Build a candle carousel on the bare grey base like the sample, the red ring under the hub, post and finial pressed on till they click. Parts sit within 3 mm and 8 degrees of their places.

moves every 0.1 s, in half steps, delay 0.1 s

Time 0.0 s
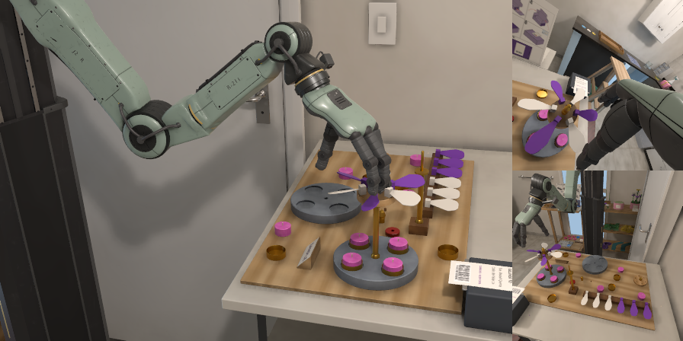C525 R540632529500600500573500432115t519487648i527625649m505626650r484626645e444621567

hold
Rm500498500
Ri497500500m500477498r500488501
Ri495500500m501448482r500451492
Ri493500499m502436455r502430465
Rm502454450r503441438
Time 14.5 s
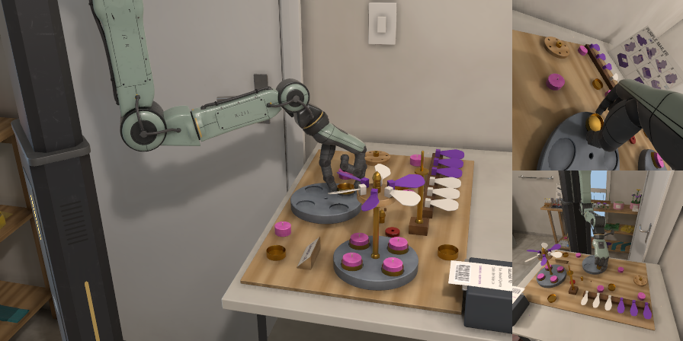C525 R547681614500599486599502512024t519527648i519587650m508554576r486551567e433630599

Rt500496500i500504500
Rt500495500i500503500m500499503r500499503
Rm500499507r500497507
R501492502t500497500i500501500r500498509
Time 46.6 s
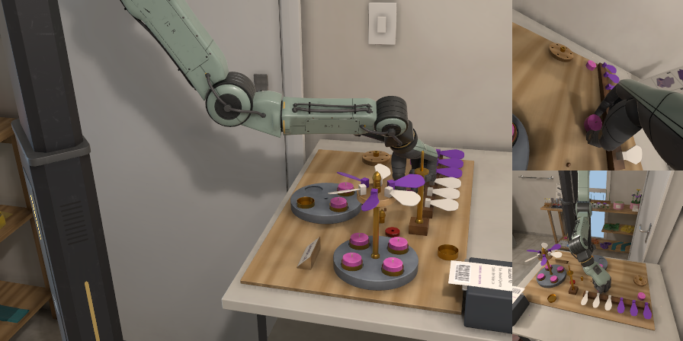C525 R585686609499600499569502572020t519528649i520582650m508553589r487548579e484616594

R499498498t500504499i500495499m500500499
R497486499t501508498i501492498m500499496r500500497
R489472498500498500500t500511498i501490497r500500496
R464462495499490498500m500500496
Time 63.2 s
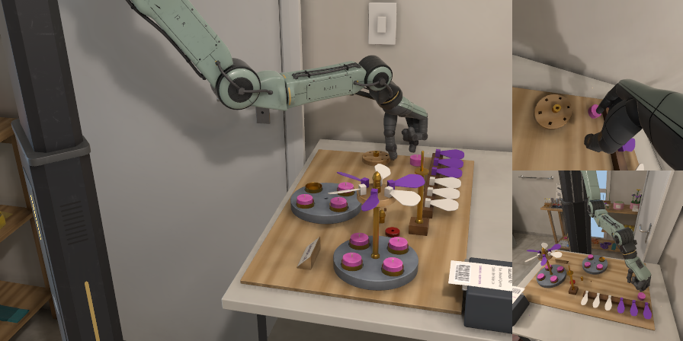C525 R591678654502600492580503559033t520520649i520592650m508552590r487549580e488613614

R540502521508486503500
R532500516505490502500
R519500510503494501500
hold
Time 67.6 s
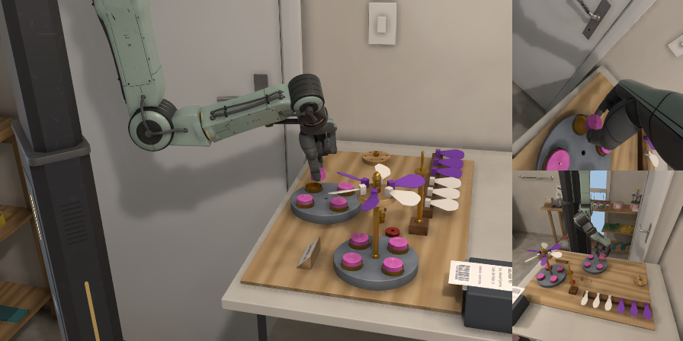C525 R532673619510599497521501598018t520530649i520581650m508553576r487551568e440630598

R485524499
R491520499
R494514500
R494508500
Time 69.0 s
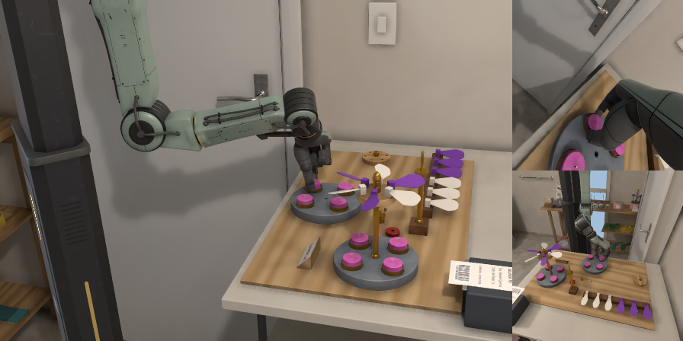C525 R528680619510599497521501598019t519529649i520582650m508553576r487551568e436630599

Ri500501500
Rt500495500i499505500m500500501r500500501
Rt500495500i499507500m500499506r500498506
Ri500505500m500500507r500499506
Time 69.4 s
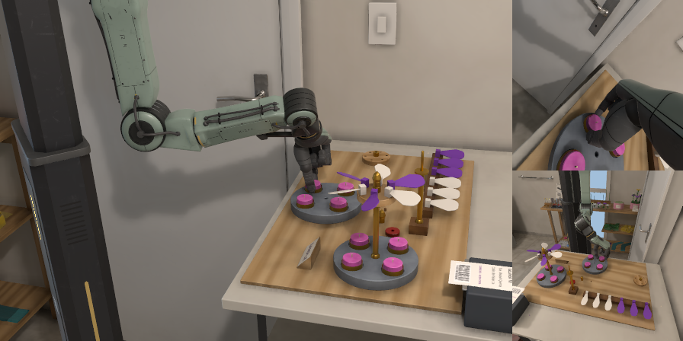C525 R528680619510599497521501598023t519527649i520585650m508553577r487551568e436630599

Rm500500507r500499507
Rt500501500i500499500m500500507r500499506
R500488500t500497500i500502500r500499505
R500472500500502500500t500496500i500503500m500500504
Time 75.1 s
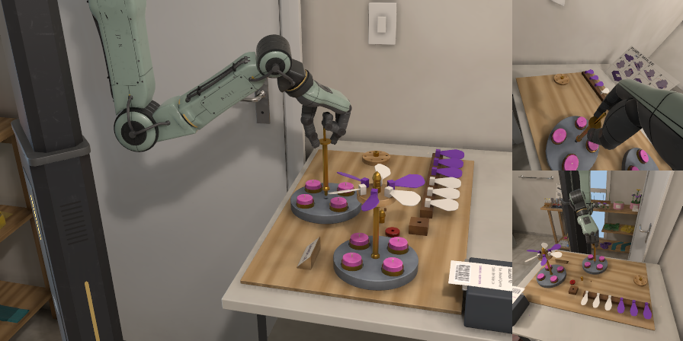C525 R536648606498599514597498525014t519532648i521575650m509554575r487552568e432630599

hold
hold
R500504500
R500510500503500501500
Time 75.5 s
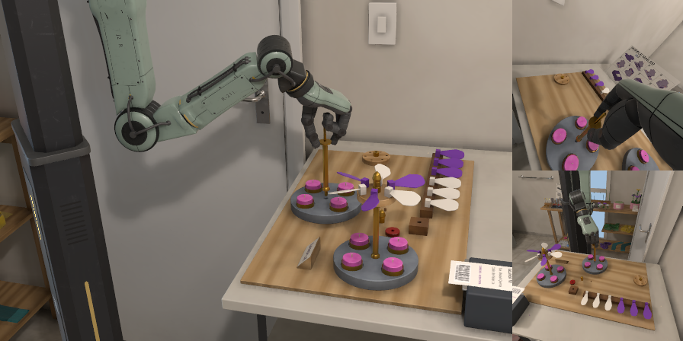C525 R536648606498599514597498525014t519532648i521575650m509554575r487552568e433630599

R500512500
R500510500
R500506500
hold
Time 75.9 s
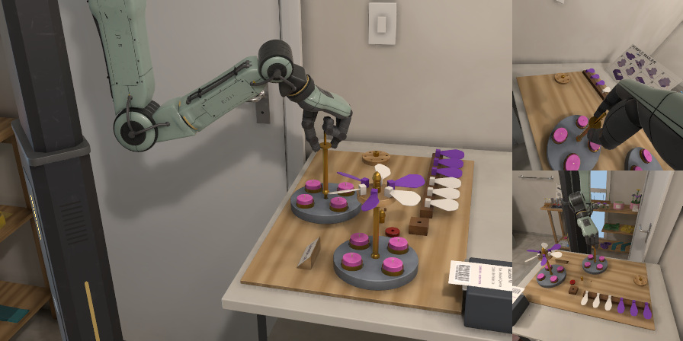C525 R536650606497599515597499525014t519532648i521575650m509554575r487552568e432630599

hold
R500506500
R500512500
R500510500
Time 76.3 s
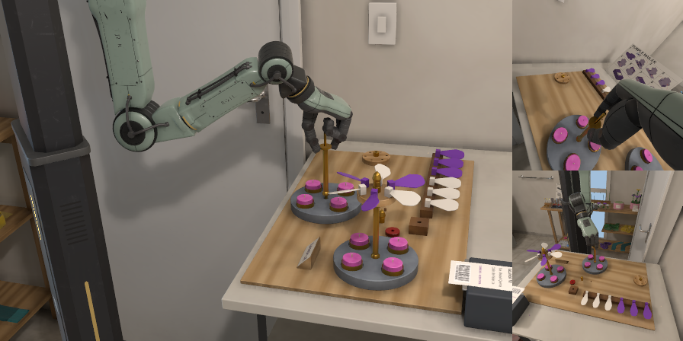C525 R536651606497599515597499525014t519532648i521575650m509554575r487552568e431630599

hold
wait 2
R500500500t501508498i501492498
Rt499500500i500499500
R498502501t500499500i500501500
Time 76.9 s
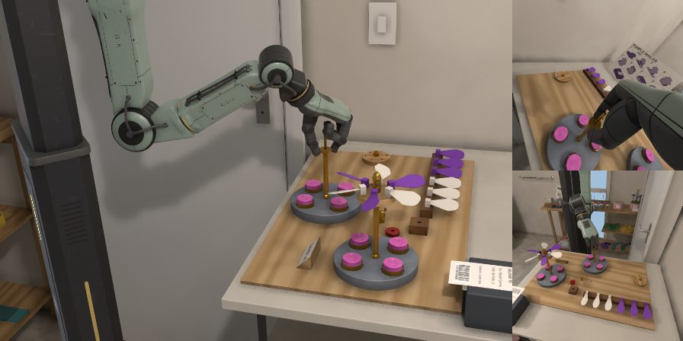C525 R536653606498599515597499525014t519532648i521576650m509554575r487552568e431630599

R498500501497500499500
R499490503491500499500t501500500i500501500
R497480503484500498500t501499500
R495476504481500496500t500495500i499505500m500500501r500500501
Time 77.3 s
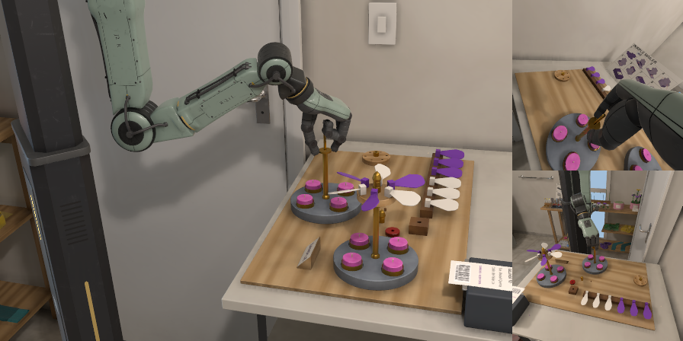C525 R536652606498599512597499525017t519530649i521578650m509554575r487552568e431630599

R495478504481500496500t500497500i499506500m500500502r500498505
R499486503t500499500m500498509r500497508
Rm499498510r500497508
R500500500t501501500m500497506r500499506
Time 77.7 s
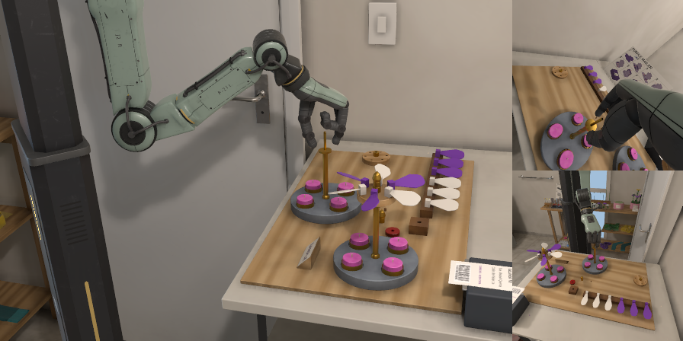C525 R535648606500600500597500525021t519527649i520583650m509553581r487549574e430630599

R500500500m500499504
Rt500502500i500496499m500501505r500500502
R500502500498500501500t500505500i501493500
Ri501494500r500500501
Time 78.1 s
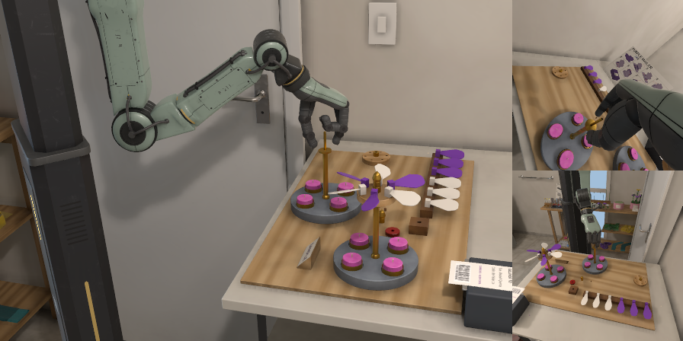C525 R535648606500600500597500525019t519529649i520582650m508552588r487548579e430630599

R500502500t500504500i501495500
R500502500t500504500i501494500
R500504500t500504500
Rt500504500i500495500
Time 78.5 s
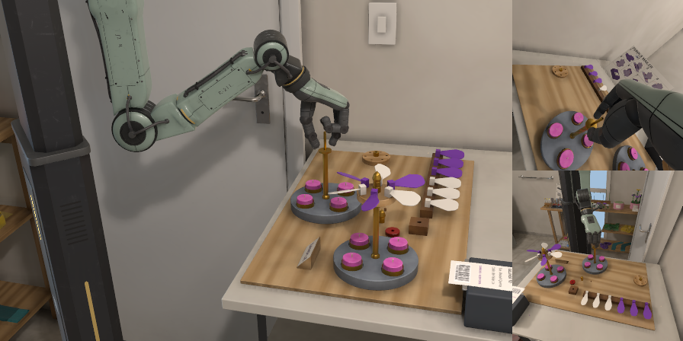C525 R535649606500600500597500525011t520534649i521576650m508553590r487549580e430630599

R500502500t500504500i500494500
R500504500t500504500i501494500
Rt500504500i501494500
R498504501t500504500i501494500
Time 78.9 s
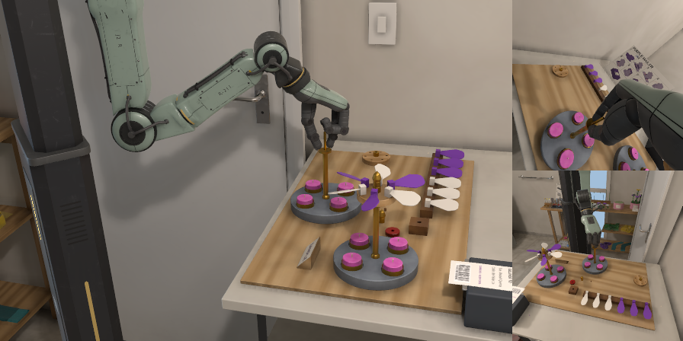C525 R535649606500600500597500525001t520539649i522568651m508553590r487549580e430630599

R498508501t499504500
R498512501t499504500
R497514499t500502500i500496499
R497520499t501506498i501491497m500500498r500500498
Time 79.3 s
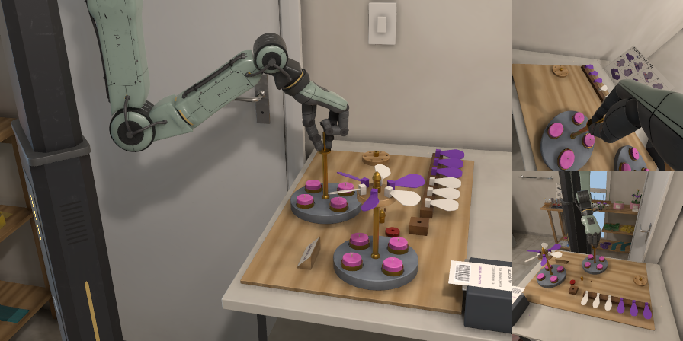C525 R535650606501600500597499525000t519543649i522564651m508553590r487549580e429630599

R496524500t501511496i502487495m500499496r500500496
R493530498t501510496i502488496
R493536498t501508498i501492498m500500496r500500496
R492540497i502491497m500500496r500500497
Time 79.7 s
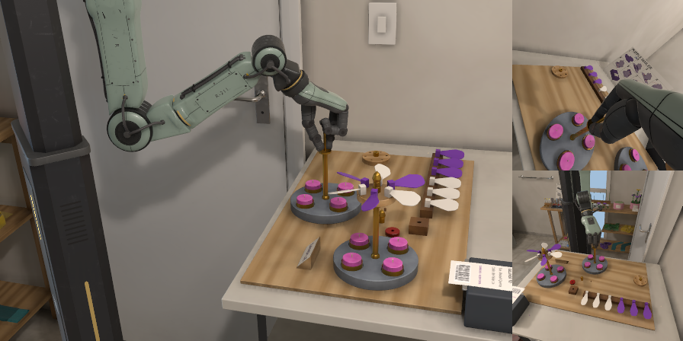C525 R535650607502600500597498525000t519543648i522565651m508552587r487549576e428630599

R492544497t501505499r500501497
R494550496m500501497
hold
hold
R495536498
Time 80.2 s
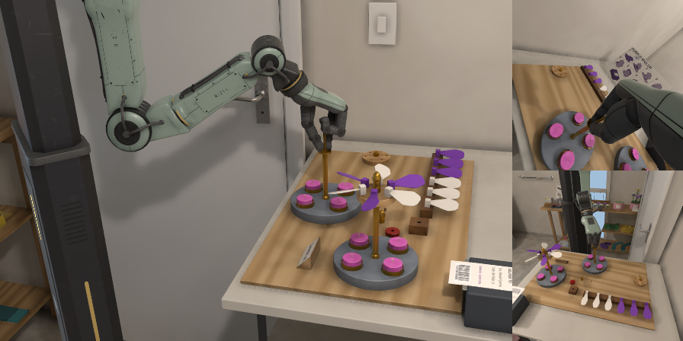C525 R535651607502600500597498524000t520545648i523565651m508553581r487550572e428630599

R497522499
R499508498
R499496498
R497494499
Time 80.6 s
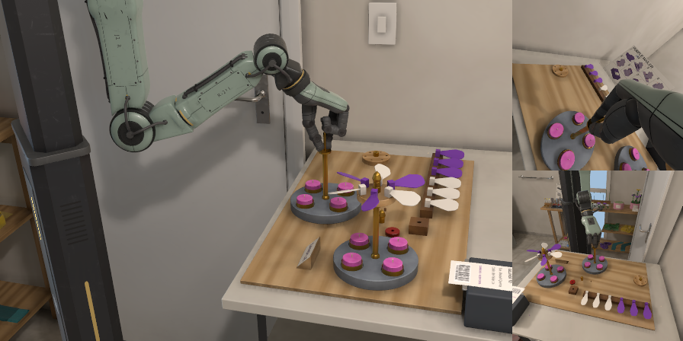C525 R535651607500600500597500524000t519543648i523563650m508553581r487550572e430630599

Rt501507498
Rt501509497i501493497r500500499
R497496497t501510497i501491497m500500498r500501498
Ri500494498
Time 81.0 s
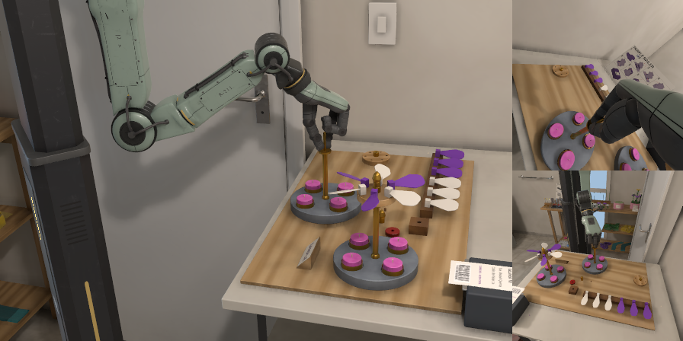C525 R535650607500600500597500525000t520543648i523562650m508553581r487550572e430630599

Rt500503499i498504501m500500499
Rt500486503i497525504m500499503r500499501
Rt499464503i496549501m500499506r500499504
Rt500449500i498552498m500500509r500499507
Rt500459497m500500503r500499507
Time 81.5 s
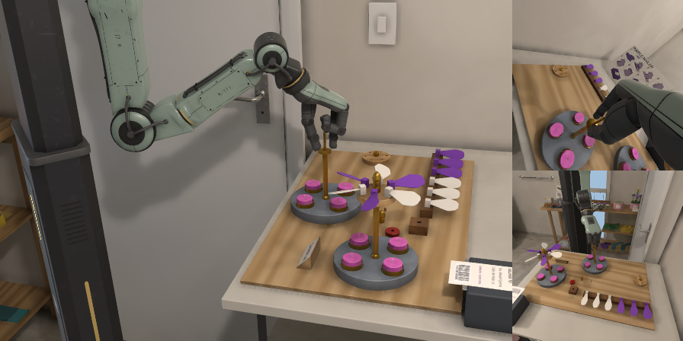C525 R535650606500600500597500525021t519529651i520586654m508552583r487550572e430630599

Ri501516497m500500503r500499505
Rt500491497i500509497m500500502
Rt500496499i500506498
hold
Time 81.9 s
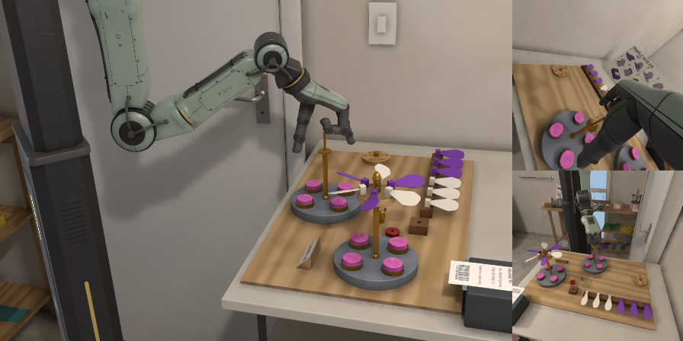C525 R535650606500600500597500525078t519489648i520621650m508552588r487548579e430630599

hold
hold
hold
R500482500t500502501i500493502
R502460499t500505502i500489502
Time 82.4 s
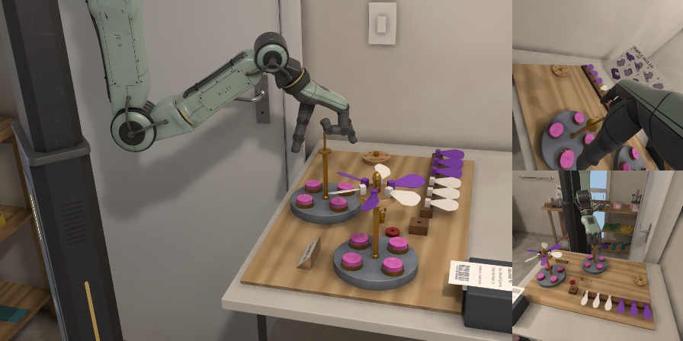C525 R535650606500600500597500525083t519487647i519625648m508552589r487548579e430630599

R512438498500502500500t500508501i500487501
R528430495t500510501i500489500
R561460491500504500500t500510500i500490500
R589500487500508500500t500510500i500490499
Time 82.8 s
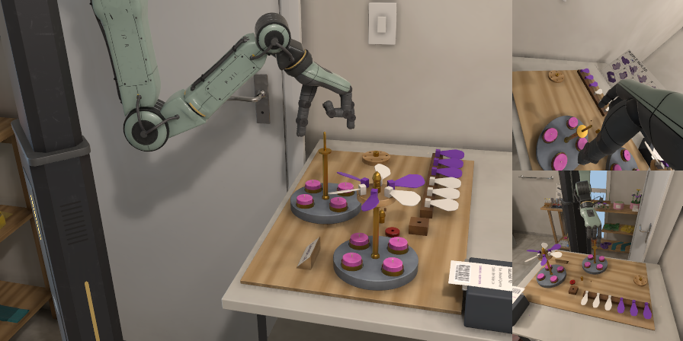C525 R537639606500600500597500524069t520494649i520612650m508552589r487548579e439630599

R600524482498510501500t500510500i500490493
R600532480497512499500t500509499i501490487
R581546471497520499500t500510493i500496491
R558560460497528497500t501511487i501497492
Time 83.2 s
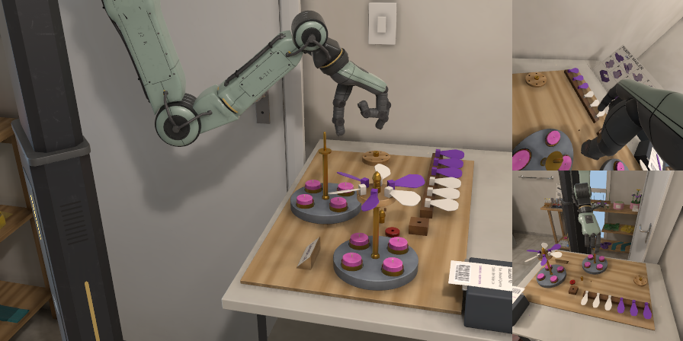C525 R558641602499600499599501517047t520508649i520596643m508552589r487548579e456627598

R531566453497534497500t502509488i500499499
R509568451495536498500t500505501i501494495m500500499r500500499
R501570452493536498500t499497503i501499498m499500500r500500501
R501572452493536498500t500500494i501500497
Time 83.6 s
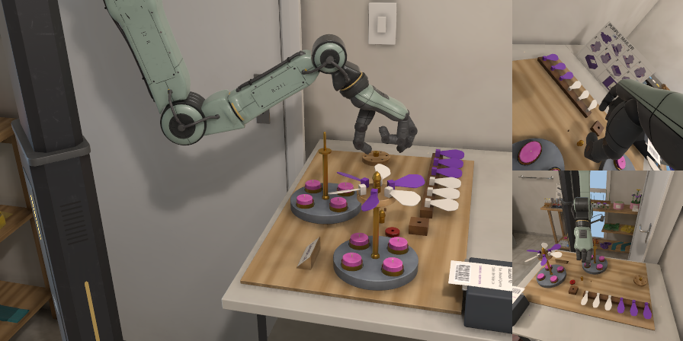C525 R567654593499600497600501493033t521520638i521592636m508552589r487548579e457627597

R503570452495538498500t500502496i500500501r499500500
R502572450496538500500t500506497i500495500m501500497r500500497
R500572451494536500500t500500497i499501500m501500500r500500499
R500568451494536500500t501499497i500502499r500500501
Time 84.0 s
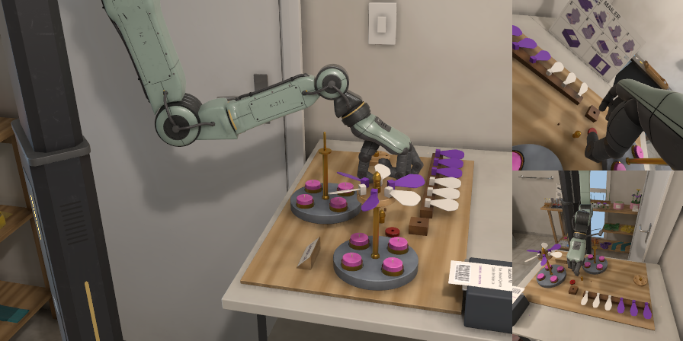C525 R568669582497600494594501466030t521521636i521590634m507552589r486548579e455628597

R500564455494534502500m500500502
R500556461496530501500t500499499r500500501
R500540472496520500500
R500522483497510499500
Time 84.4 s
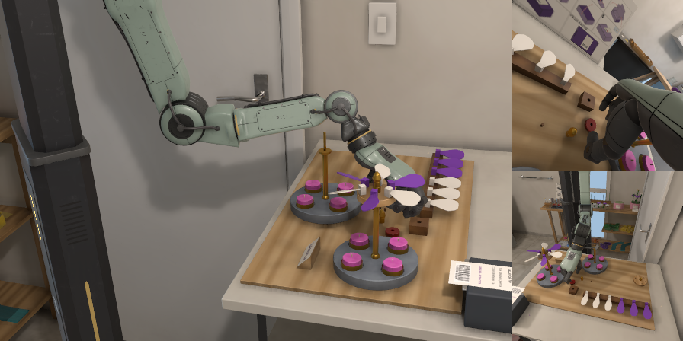C525 R568682572494600493582501443032t522521633i521591633m508552589r486548580e458627597

R498508494498504501500
R497502499
hold
hold
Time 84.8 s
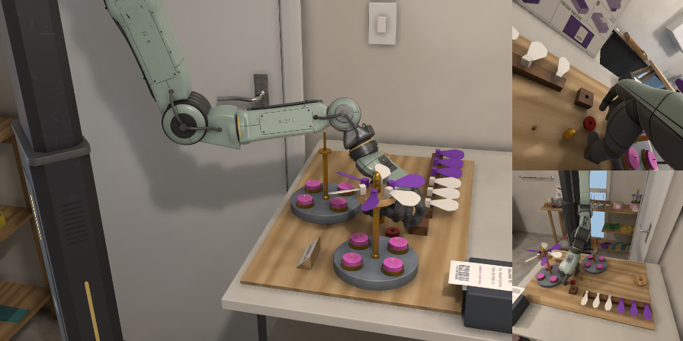C525 R568685570493599492579500439032t521520633i521591633m508552589r486548580e459627597

hold
R500516500t501504496i501497497
R499530503t501505496i501495497
R499534503
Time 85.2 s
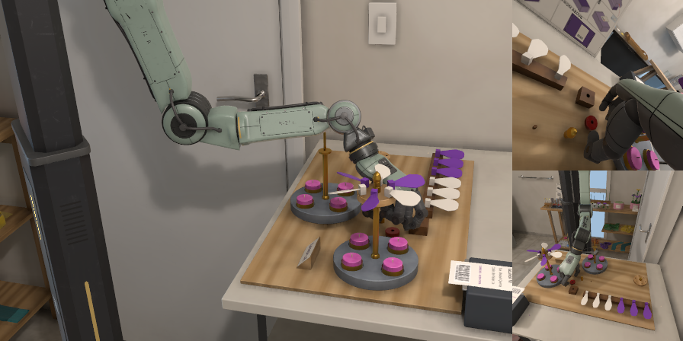C525 R568688570493599492579500439029t522523630i522590632m508552589r486548580e459627597

R500530500t500502499i500497499
R500518500i500495500
Rt500502500
R498504501t500505500i500496500
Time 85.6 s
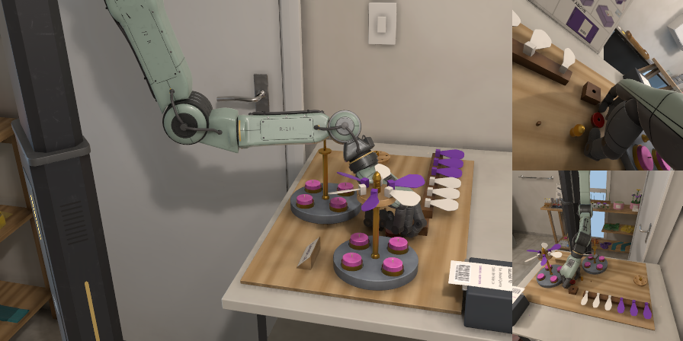C525 R568693570494599491579500439023t522526629i523584630m508552589r486548580e459627597

Ri500495500
Rt500504500
Rt500503500i500496501
R498502501t500503500i500496501
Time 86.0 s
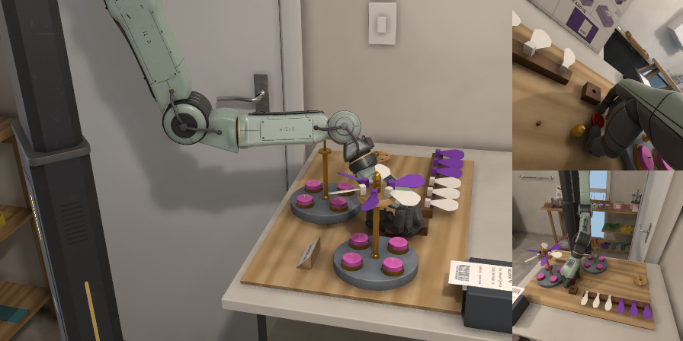C525 R568693570494599491579500439016t522531629i523579630m508552589r486548580e459627597

Rt500499500i500499500
Rt500501499i500498499m500500497r500500497
Rm500499496r500500496
Rt501504499i501497499
R498496501m500500496r500500496
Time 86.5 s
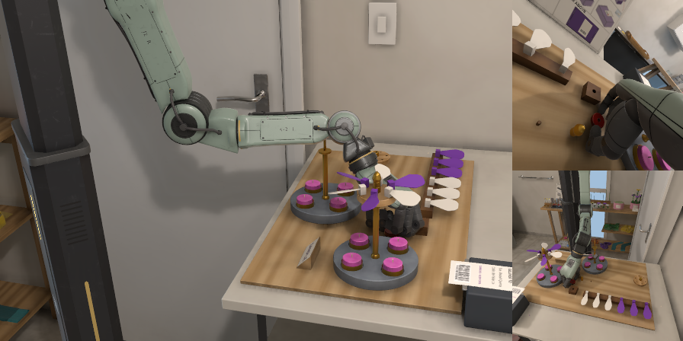C525 R568693570494599491579500439015t522531628i523578630m508552587r486548577e459627597

R499480503i500496499m500500496
R497456510m500500496r500500497
R489432526m500500496r500501497
R484418541500498500500t500503499r500501497
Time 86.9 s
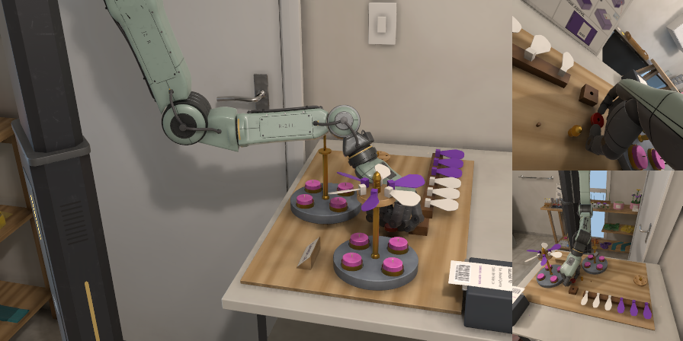C525 R567690571494599492579500439013t523532629i523578630m508552583r486548574e458627597

R482412548
R481410550501498502500i501496499m500501498r500501498
R482410552501496502500
R477412552
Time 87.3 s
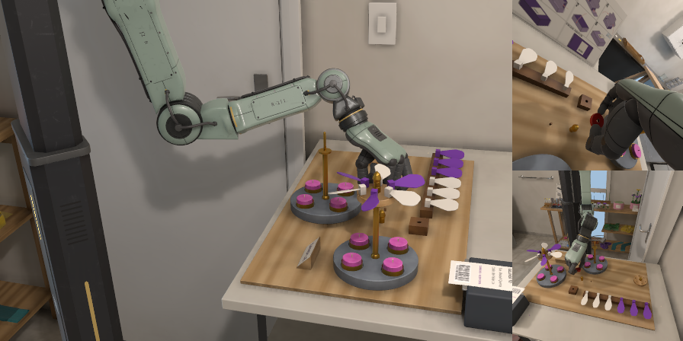C525 R563669581494599491580499440013t523533629i523577630m508552579r486550570e455628599

R468414551501496502500
R458420553501496502500
R445428551501496502500
R434436551501496502500
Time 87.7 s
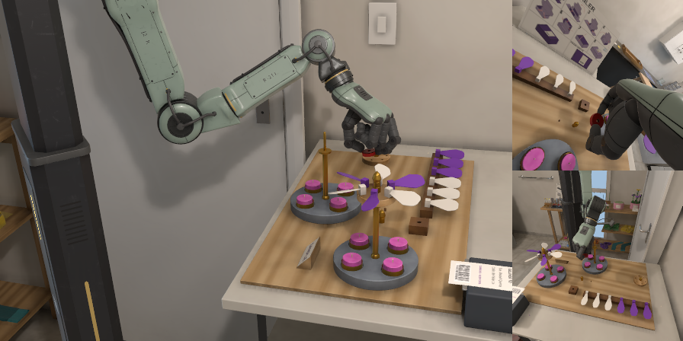C525 R557650592495599491582499443013t523533629i524577630m508553578r486550569e454628602

R426446548501494502500
R424462542
R433492532501496502500
R451514523
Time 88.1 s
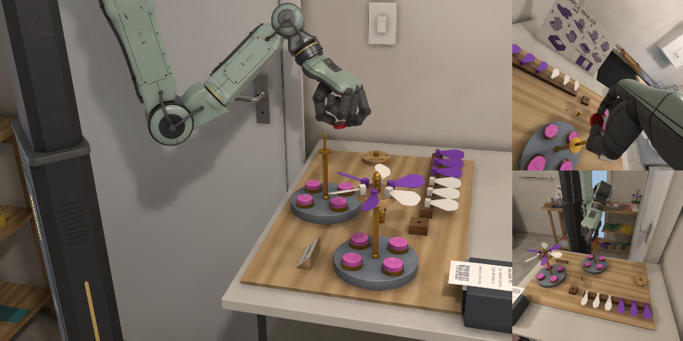C525 R541638603496599491584498446013t523533629i524577630m508553578r486550569e446629603

R476520511
R494514502
R500508500
R500502500501500502500
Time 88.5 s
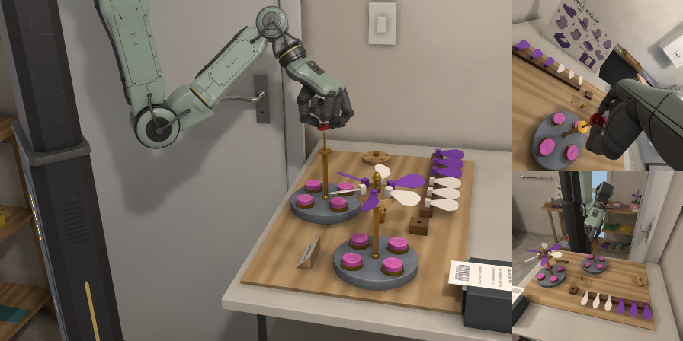C525 R535641606495599491585499447013t523533629i524577630m508553578r486550569e440630601

hold
hold
hold
hold
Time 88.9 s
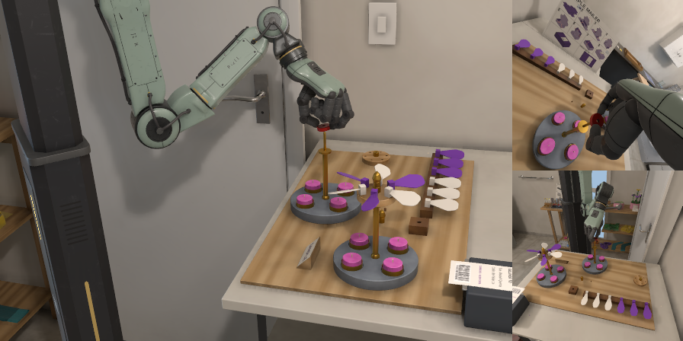C525 R534642606495599491585500447013t523533629i524577630m508553578r486550569e440630601

R502502499501500504500
R502506499502500506500
R504506499503500507500
R504508499501500508500
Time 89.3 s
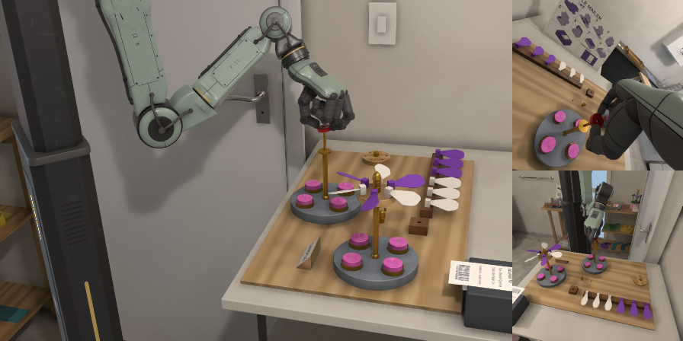C525 R535643606492599492585503447013t523533629i524577630m508553578r486550569e441630601

R502510499500500506500
R500510500
R499506498
hold
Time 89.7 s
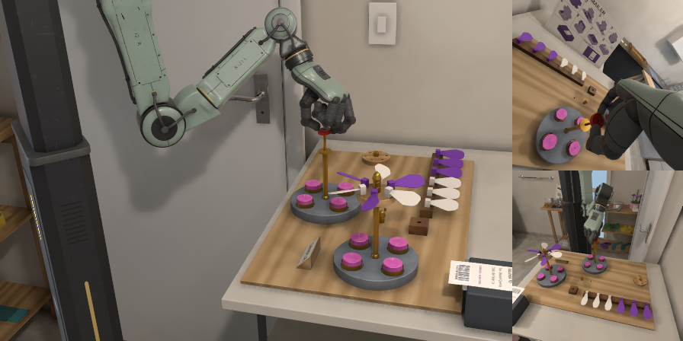C525 R535644605488599493584506447013t522533629i524577630m508553578r486550569e443630602

R500502500
hold
R500502500
R500512500
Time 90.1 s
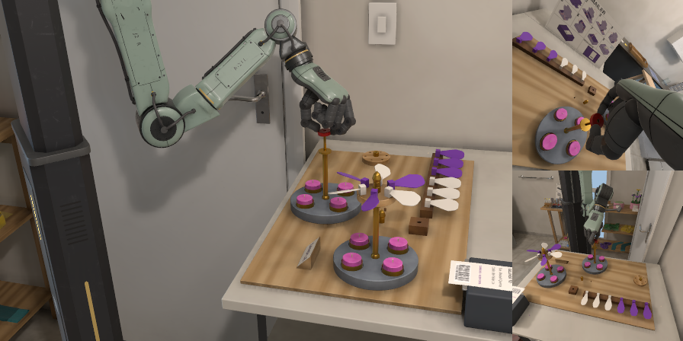C525 R535645605488599493584506447013t523533629i524577630m508553578r486550569e443630602

R500524500
R500532500
R500534500
R500532500
